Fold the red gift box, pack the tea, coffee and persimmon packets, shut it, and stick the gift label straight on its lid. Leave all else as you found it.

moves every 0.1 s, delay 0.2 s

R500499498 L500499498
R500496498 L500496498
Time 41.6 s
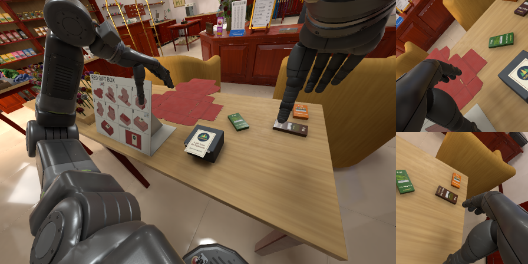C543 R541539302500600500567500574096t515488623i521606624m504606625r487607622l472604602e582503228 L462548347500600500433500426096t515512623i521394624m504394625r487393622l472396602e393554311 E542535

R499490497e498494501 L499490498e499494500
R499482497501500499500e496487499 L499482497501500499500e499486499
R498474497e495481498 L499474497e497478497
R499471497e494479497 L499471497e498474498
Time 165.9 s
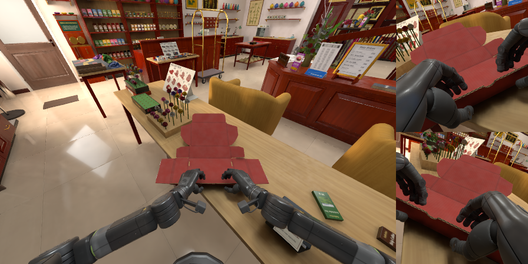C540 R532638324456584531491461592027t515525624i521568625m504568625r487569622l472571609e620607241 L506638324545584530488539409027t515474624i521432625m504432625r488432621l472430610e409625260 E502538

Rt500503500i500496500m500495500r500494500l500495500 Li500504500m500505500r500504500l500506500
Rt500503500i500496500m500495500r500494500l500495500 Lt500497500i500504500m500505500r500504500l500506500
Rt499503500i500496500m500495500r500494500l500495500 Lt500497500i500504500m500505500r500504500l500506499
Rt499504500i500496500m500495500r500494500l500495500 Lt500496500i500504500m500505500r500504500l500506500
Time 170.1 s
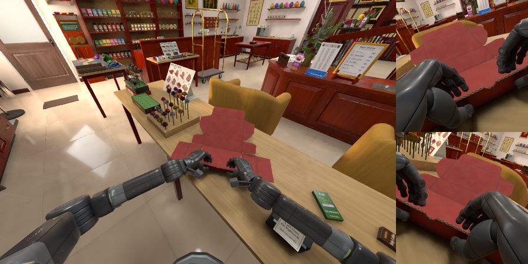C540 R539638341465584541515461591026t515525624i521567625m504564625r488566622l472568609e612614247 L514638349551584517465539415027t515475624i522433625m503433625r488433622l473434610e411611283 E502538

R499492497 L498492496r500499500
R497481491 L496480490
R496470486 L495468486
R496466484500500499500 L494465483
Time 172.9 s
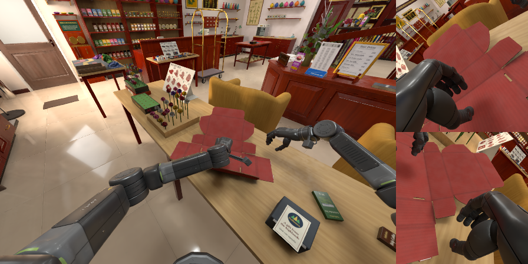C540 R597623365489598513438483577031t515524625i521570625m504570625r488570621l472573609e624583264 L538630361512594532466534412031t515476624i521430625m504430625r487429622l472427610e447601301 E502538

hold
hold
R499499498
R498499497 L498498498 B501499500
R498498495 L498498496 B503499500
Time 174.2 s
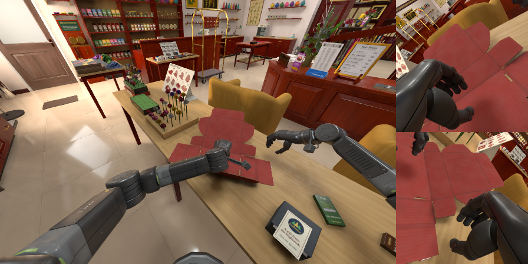C540 R595623359489598514438483577031t515524625i521570625m504570625r488570621l472573609e627583260 L536630356512594532466534412031t515476624i521430625m504430625r487429622l472427610e444603300 E502538

R493498483 L493499484 B515493501
R493499482 L493499484500501500500 B515494501
R493498482 L493499483 B516493502
R493499482 L493499482e492502498 B516493502
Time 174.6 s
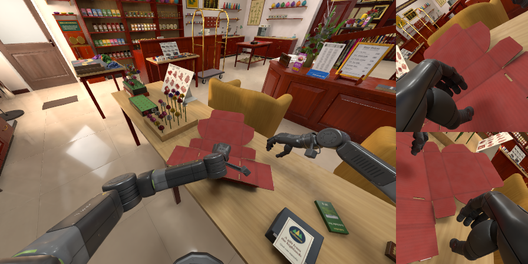C540 R593623354490599514439483577031t515524625i521570625m504570625r488570621l472573609e629581254 L534630351512594532466534412031t515476624i521430625m504430625r487429622l472427610e441605298 E502538

R492498482500501500500 L493499482 B516493502
R494500482 L494499484 B515494501
R492499482e507488486 L493499483 B515493501
R493498483 L493499483 B515493501
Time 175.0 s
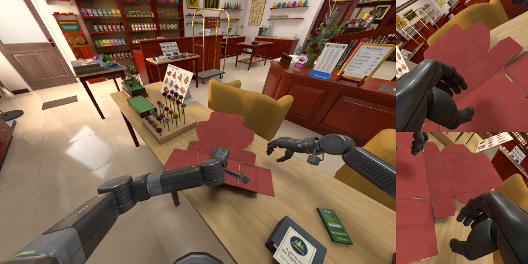C540 R591623347490598514439483578031t515524625i521570625m504570625r488570621l472573609e632579248 L531630344513594532465534413031t515476624i521430625m504430625r487429622l472427610e438606297 E502538

R494498485 L493499485 B514494502
R495499486 L494499486500501500500 B513495502
R493499486 L494499487 B512495501
R494498487 L495499488 B511495501
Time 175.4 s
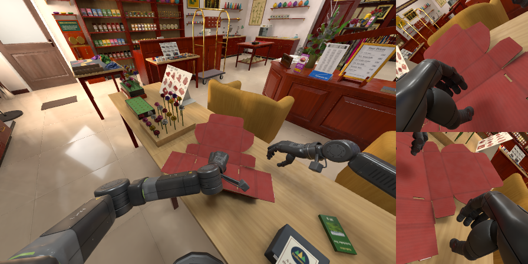C540 R588623341490598514440483578031t515524625i521570625m504570625r488570621l472573609e634574244 L529630338513594532465534413031t515476624i521430625m504430625r487429622l472427610e435608295 E502538

R495499489 L496499490 B509496501
R497499491 L496499491 B507497501
R496499493 L497499493 B505498500
R497498494 L497499495 B504498500
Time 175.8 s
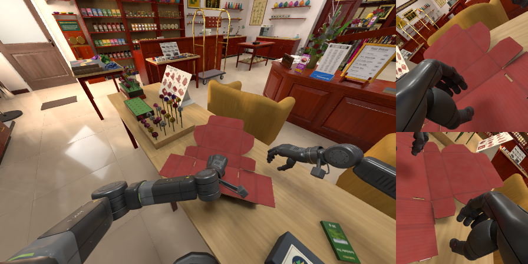C540 R586623336490599514440483578031t515524625i521570625m504570625r488570621l472573609e636572240 L527630334513594532464534413031t515476624i521430625m504430625r487429622l472427610e434610294 E502538

L498499496
R499499498
hold
hold
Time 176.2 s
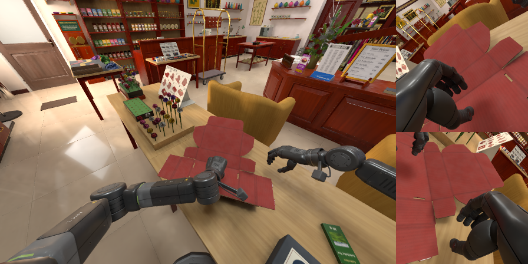C540 R586623334490599514440483578031t515524625i521570625m504570625r488570621l472573609e636571239 L526630332513594532464534413031t515476624i521430625m504430625r487429622l472427610e433610293 E502538

hold
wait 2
Rt508503500i500507501m500502501
Rt532518496i501524500m500517504r499508502l500502500
Rt549538482i503550490m500540502r498525503l497509499
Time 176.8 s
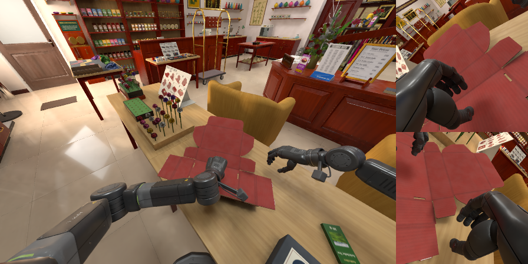C540 R586623334490599514440483578031t515524625i521570625m504570625r488570621l472573609e636571239 L526630332513594532464534413031t515476624i521430625m504430625r487429622l472427610e433610293 E502538

Rt543555466i505559477m500569485r496552493l492528493
Rt514560456i504543477m501563475r496561478l490539485
Rt490547464r497543478l492535481
Rt490524480i501509492m501514487l496519486
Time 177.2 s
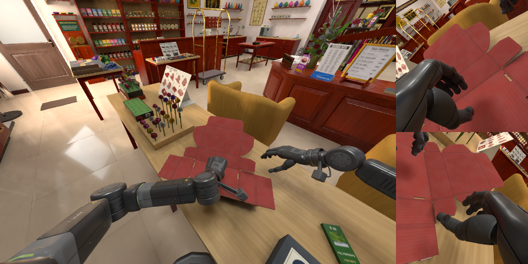C540 R586623334490599514440483578042t565558609i524618617m504612628r486598624l469584608e636571239 L526630332513594532464534413031t515476624i521430625m504430625r487429622l472427610e433610293 E502538

Rt494509492i501507493m500505494r500507493l498508492
Rt495503499r500505494l499506494 Lm500501500r500501500
R509511506501498501500 L499506499t500494500i500506500m500507500r500507500l500506500
R522527516503495502500 L498515499501500499500t500492500i500508500m500508500r500508500l500508500
